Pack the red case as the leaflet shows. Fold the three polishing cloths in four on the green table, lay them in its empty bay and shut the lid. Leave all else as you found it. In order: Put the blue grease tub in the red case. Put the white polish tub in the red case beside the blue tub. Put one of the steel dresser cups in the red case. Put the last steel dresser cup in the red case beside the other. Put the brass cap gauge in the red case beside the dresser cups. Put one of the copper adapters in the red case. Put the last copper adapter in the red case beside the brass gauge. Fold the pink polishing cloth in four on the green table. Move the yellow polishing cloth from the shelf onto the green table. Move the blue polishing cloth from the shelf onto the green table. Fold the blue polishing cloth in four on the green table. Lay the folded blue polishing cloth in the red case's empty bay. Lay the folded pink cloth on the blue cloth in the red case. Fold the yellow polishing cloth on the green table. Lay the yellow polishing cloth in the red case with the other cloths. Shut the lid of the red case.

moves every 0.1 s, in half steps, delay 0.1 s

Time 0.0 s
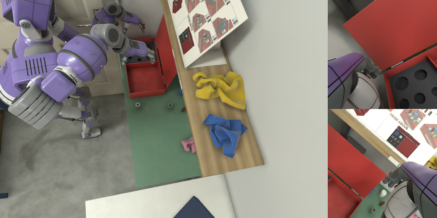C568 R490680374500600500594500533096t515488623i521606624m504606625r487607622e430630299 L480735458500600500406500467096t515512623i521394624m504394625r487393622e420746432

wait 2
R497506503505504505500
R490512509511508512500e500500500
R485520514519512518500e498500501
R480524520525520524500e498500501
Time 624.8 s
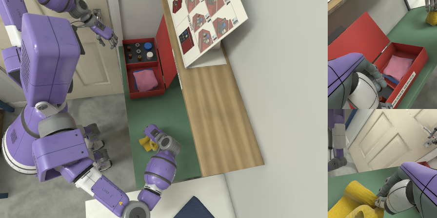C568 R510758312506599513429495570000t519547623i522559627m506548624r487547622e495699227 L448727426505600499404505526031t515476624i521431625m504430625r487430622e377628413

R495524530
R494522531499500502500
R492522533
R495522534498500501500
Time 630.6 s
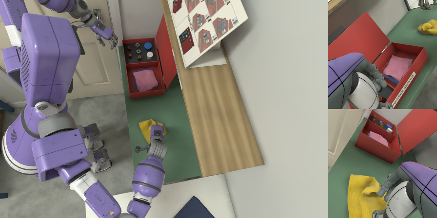C568 R513752308500600500513500599026t515526624i521567625m504567625r487568622e486692216 L448727426505600499404505526031t515476624i521431625m504430625r487430622e377628413

hold
R500500500
hold
R501500502
R504504509500502500500
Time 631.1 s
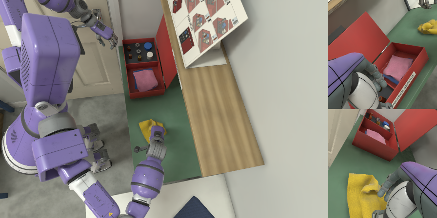C568 R513752308500600499515501599026t515526624i521567625m504567625r487568622e486692216 L448727426505600499404505526031t515476624i521431625m504430625r487430622e377628413

R509510518500504500500
R514516531500508500500
R520522544502510499500
R522526552502512499500e536518542
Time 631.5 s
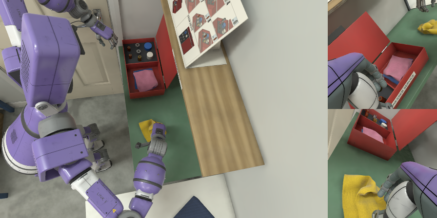C568 R516755314500600500520500598026t515526624i521567625m504567625r487568622e491695221 L448727426505600499404505526031t515476624i521431625m504430625r487430622e377628413

R522526554500514500500
R522526554500512500500
R521528550502512499500
R517528541502510499500
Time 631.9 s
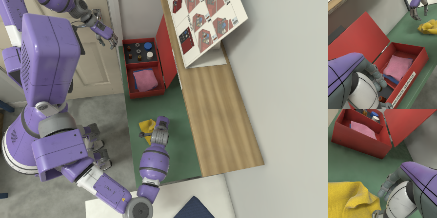C568 R521761326499600500529500596026t515526624i521567625m504567625r487568622e498700231 L448727426505600499404505526031t515476624i521431625m504430625r487430622e377628413

R512526532
R508526523499502498500
R506524517
R505518511
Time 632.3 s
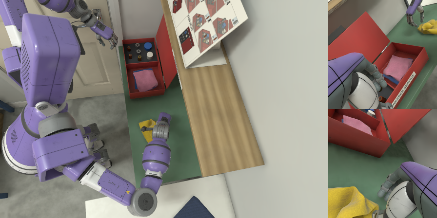C568 R524767331500600500531500595026t515526624i521567625m504567625r487568622e501704237 L448727426505600499404505526031t515476624i521431625m504430625r487430622e377628413

R502512508
R501506504
hold
hold
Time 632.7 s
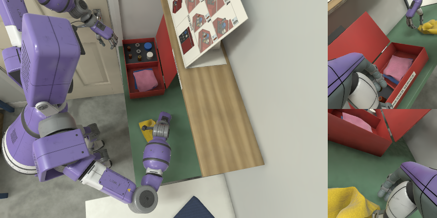C568 R524768332500600500531500595026t515526624i521567625m504567625r487568622e501705238 L448727426505600499404505526031t515476624i521431625m504430625r487430622e377628413

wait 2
R500502500
R500506500
R500510500
R500510500
R498510501
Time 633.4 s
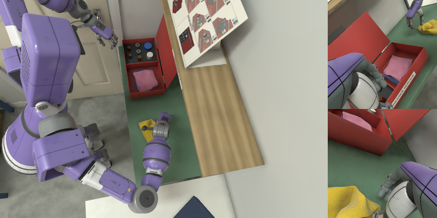C568 R524770332500600500531500595026t515526624i521567625m504567625r487568622e501706238 L448727426505600499404505526031t515476624i521431625m504430625r487430622e377628413

R498512499
R499512498
R502512499
R501512502
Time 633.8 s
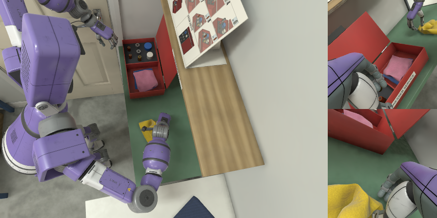C568 R524773332500600500531500595026t515526624i521567625m504567625r487568622e501707238 L448727426505600499404505526031t515476624i521431625m504430625r487430622e377628413

R500512500
R499510498
R500508500
R500506500
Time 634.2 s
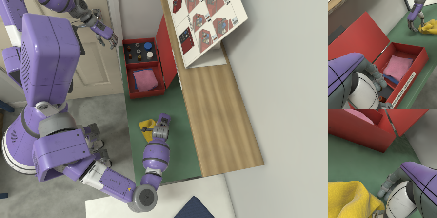C568 R524775332500600500531500595026t515526624i521567625m504567625r487568622e501708239 L448727426505600499404505526031t515476624i521431625m504430625r487430622e377628413

R500504500
hold
hold
Rt500503500i500498500m500497500r500497500
Rt500505500i500496500m500495500r500495500
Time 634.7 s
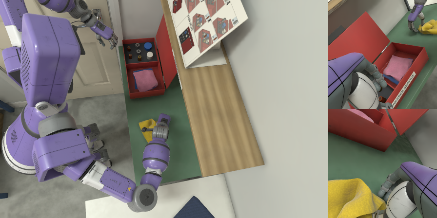C568 R524775332500600500531500595025t515527624i521567625m504567625r487567622e501708239 L448727426505600499404505526031t515476624i521431625m504430625r487430622e377628413

Rm500495500r500495500
Rt500504500i500496500m500495500r500495500
Rt500503500i500496500m500495500r500495500
Rt500503500i500496500m500495500r500495500
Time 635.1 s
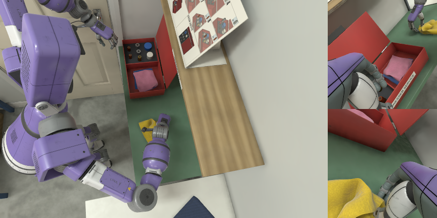C568 R524775332500600500531500595013t515532624i521562625m504560625r487560622e501708239 L448727426505600499404505526031t515476624i521431625m504430625r487430622e377628413

Rt500504500i500496500m500495500r500495500
Ri500496500m500495500r500494500
Rt499504500i500496500m500494500r500494500
Rt499504500i500496500m500494500r500494500
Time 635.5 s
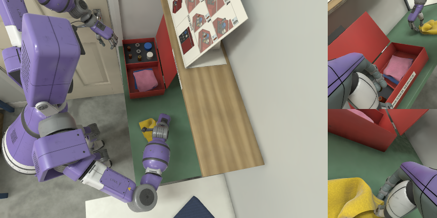C568 R524775332500600500531500595004t515536624i521557625m504554626r487553622e501708239 L448727426505600499404505526031t515476624i521431625m504430625r487430622e377628413

Rt500504500i500495500m500494499r500494500
Rt500505500i500495500m500494499
Rt500506500i500494500
Rt500504500i500493499
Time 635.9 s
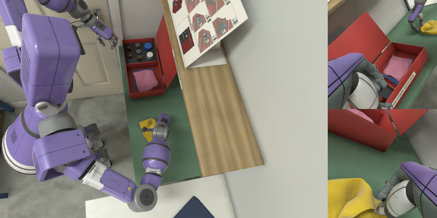C568 R524775332500600500531500595000t515537626i522554627m503550627r487547622e501708239 L448727426505600499404505526031t515476624i521431625m504430625r487430622e377628413

Rt500506498i500496498
Rt501513496i499493497m501494497
Rt501519494i499492497m501493497
Rt502523492i499491496m501492496
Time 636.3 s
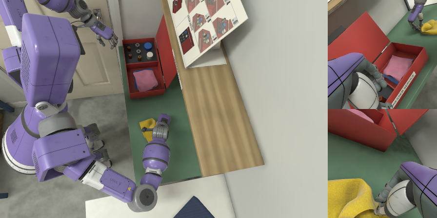C568 R524775332500600500531500595000t515536626i521549625m503550627r487547622e501708239 L448727426505600499404505526031t515476624i521431625m504430625r487430622e377628413

hold
hold
hold
hold
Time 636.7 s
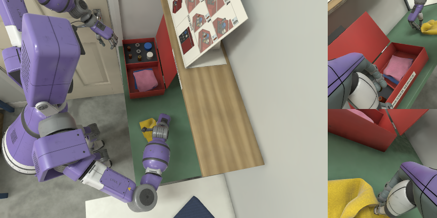C568 R524775332500600500531500595000t515536626i522549625m503546625r487547622e501708239 L448727426505600499404505526031t515476624i521431625m504430625r487430622e377628413

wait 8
R501500502
R502498506500496500500
R502496508500492500500
R501496510500490500500
R501496510500490500500
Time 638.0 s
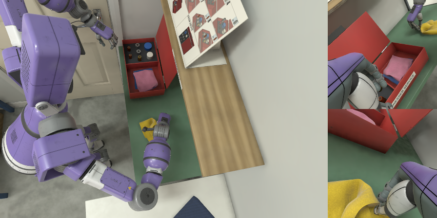C568 R524775334500600500527500596000t515536626i522549625m503546625r487547622e501708240 L448727426505600499404505526031t515476624i521431625m504430625r487430622e377628413

R503496510500490500500
R503494512500490500500
R503494512500490500500
R503496510500490500500
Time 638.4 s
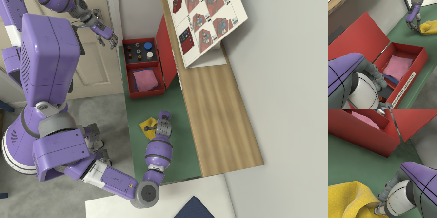C568 R525773336500600500518500598000t515536626i522549625m503546625r487547622e503707243 L448727426505600499404505526031t515476624i521431625m504430625r487430622e377628413

R503496510500490500500
R503496510500490500500e507492513
R503494512500490500500
R501496512500490500500
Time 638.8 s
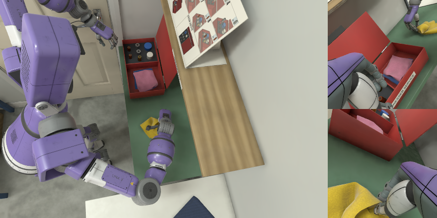C568 R525772339500600500511500599000t515536626i522549625m503546625r487547622e504706245 L448727426505600499404505526031t515476624i521431625m504430625r487430622e377628413

R501496510500490500500
R503496510500490500500
R503498512502490499500
R499500513501490498500
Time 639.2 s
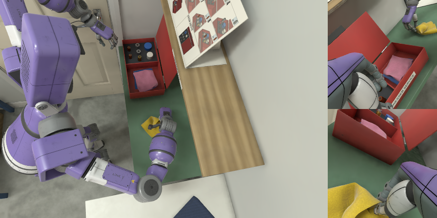C568 R526772341500600501503499600000t515536626i522549625m503546625r487547622e505706248 L448727426505600499404505526031t515476624i521431625m504430625r487430622e377628413

R499500511499490498500
R501500510499490498500
R501500510499490498500
R499502511499490498500
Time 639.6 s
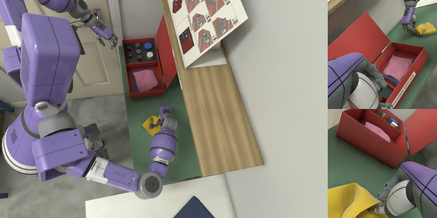C568 R526772343502600500496500600000t515536626i522549625m503546625r487547622e506707251 L448727426505600499404505526031t515476624i521431625m504430625r487430622e377628413

R501502512501490498500
R499500513501490498500
R499500513499490498500
R501500510499490498500
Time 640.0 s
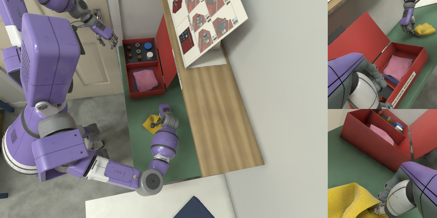C568 R526772346503600501489500599000t515536626i522549625m503546625r487547622e507708253 L448727426505600499404505526031t515476624i521431625m504430625r487430622e377628413

R501502510501490498500
R499502511501490498500
R499502511499490498500
R499502513499490498500
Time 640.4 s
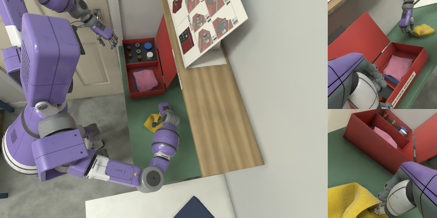C568 R526773348505600501480500598000t515536626i522549625m503546625r487547622e507708256 L448727426505600499404505526031t515476624i521431625m504430625r487430622e377628413

R501500512499490498500
R501500510499490498500
R499502511501490498500
R499502511501490498500
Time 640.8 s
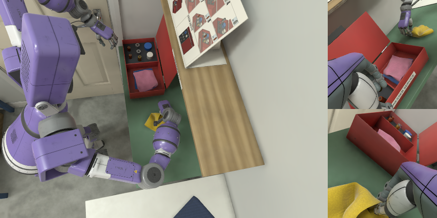C568 R526773350506600502474500597000t515536626i522549625m503546625r487547622e508709259 L448727426505600499404505526031t515476624i521431625m504430625r487430622e377628413

R501502510500492500500
R502500506500496500500
R501500502
hold
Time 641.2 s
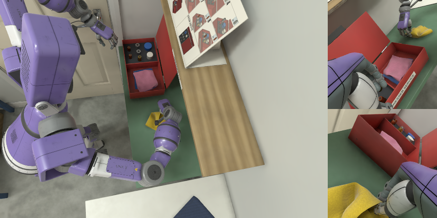C568 R526773352506600502470500596000t515536626i522549625m503546625r487547622e508710261 L448727426505600499404505526031t515476624i521431625m504430625r487430622e377628413

hold
Rt502520493i499494497m501498498r500501500
Rt501509497i499504501m500506500r500508500
Rt500496499i499514501m500515501r499515500
Rt501489499i499513500m500518501r500517500
Rt501486500i500512499m501515500
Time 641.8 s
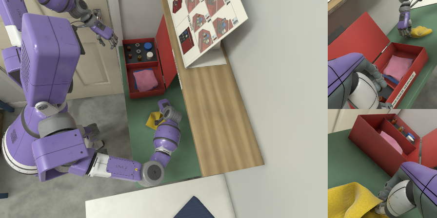C568 R526773352506600502470500596004t515537625i521556626m503556626r487558622e508710261 L448727426505600499404505526031t515476624i521431625m504430625r487430622e377628413

Rt500492499i500509499r501507500
Rt500498500
hold
hold
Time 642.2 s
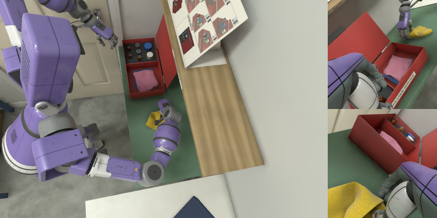C568 R526773352506600502470500596026t515526625i521567625m504568625r488568622e508710261 L448727426505600499404505526031t515476624i521431625m504430625r487430622e377628413

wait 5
R500494500
R499486498
R499476496e504482493
R498470494500502500500
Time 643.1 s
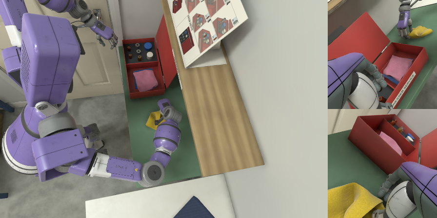C568 R526771351507600502470500596026t515526625i521567625m504568625r488568622e508708260 L448727426505600499404505526031t515476624i521431625m504430625r487430622e377628413

R499468490500506500500
R497470482502510499500
R496476470503516497500
R497484455503522497500
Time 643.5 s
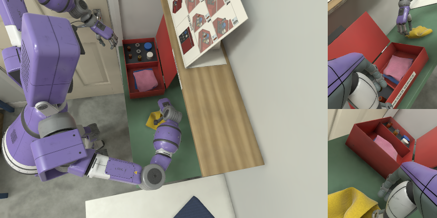C568 R525764347508600503478499598026t515526625i521567625m504568625r488568622e508704254 L448727426505600499404505526031t515476624i521431625m504430625r487430622e377628413

R494490446506526498500
R493494442508528498500
R493494442507530496500
R493494442507530496500
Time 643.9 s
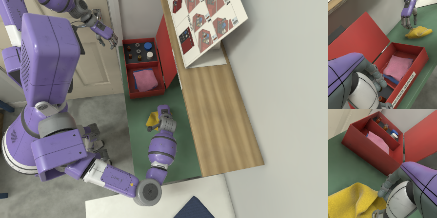C568 R524762335511599506499494600026t515526625i521567625m504568625r488568622e502702238 L448727426505600499404505526031t515476624i521431625m504430625r487430622e377628413

R495494441508530498500
R495494441506530498500
R496494443505528497500
R495496448505526497500
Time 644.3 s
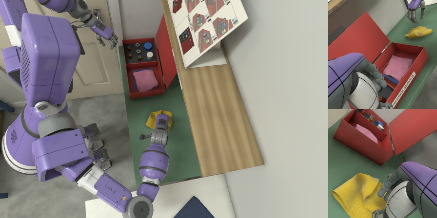C568 R523760324515599508518490598026t515526625i521567625m504568625r488568622e494700225 L448727426505600499404505526031t515476624i521431625m504430625r487430622e377628413

R494498462506520498500
R498496476504512499500
R499498488
R501500496500502500500
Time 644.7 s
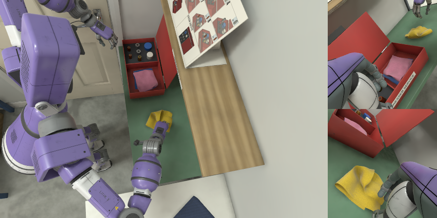C568 R522760317518598509530486594026t515526625i521567625m504568625r488568622e489698219 L448727426505600499404505526031t515476624i521431625m504430625r487430622e377628413

hold
hold
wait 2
L499500502498498499500
L496498507497496495500
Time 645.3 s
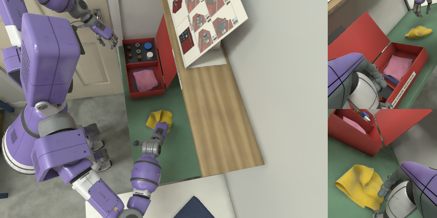C568 R522760317517598509531486594026t515526625i521567625m504568625r488568622e489698219 L448727426505600498403506526031t515476624i521431625m504430625r487430622e377628413

L492498510494494493500e467518509
L490500511492490492500e459526511
L491502513491488490500e455532512
L493504512489488488500e450540515
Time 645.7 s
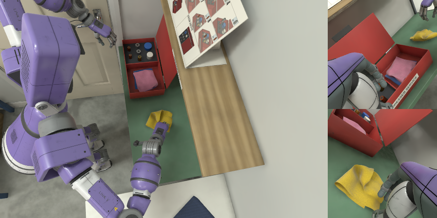C568 R522760317517598509531486594026t515526625i521567625m504568625r488568622e489698219 L446727429513599493403514517031t515476624i521431625m504430625r487430622e369633415

L494508508486488487500e447550518
L497514503484488486500e445562520
L501518498481490484500e450570521
L510522491477492483500e457580524
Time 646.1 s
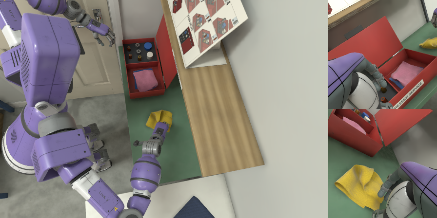C568 R522760317517598509531486594026t515526625i521567625m504568625r488568622e489698219 L446730428525595481404527507031t515476624i521431625m504430625r487430622e358646420

L523526484475494484500e466588527
L534528473475498484500e479596530
L544528462476502486500e494598531
L555526450476508486500e513600534
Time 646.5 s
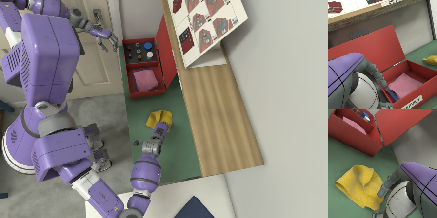C568 R522760317517598509531486594026t515526625i521567625m504568625r488568622e489698219 L453735422534587466407537500031t515476624i521431625m504430625r487430622e353666426

L567520439478514487500e530596536
Re499498498 L576516426479518489500e546592535
L578510420483522490500
L581502413488526493500
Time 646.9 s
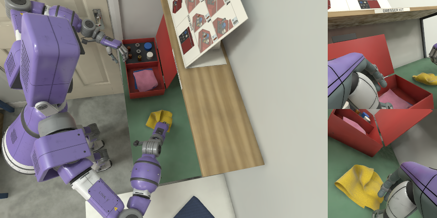C568 R522760317518598509531486594026t515526625i521567625m504568625r488568622e489698219 L471738404534577446411545508031t515476624i521431625m504430625r487430622e363686434

L577496408493528496500e590550528
L574492404499530496500e602526525
L571486399505534497500e613508522
L561488401512534499500e613496514
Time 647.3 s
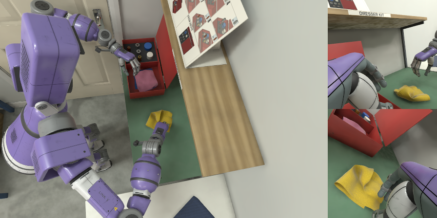C568 R522760317517598509531486594026t515526625i521567625m504568625r488568622e489698219 L485737382522577440416547529031t515476624i521431625m504430625r487430622e385693439

L550488415517530502500e605478506
L542488423523530500500e603460500
L535494435527526501500
L531496444529524501500
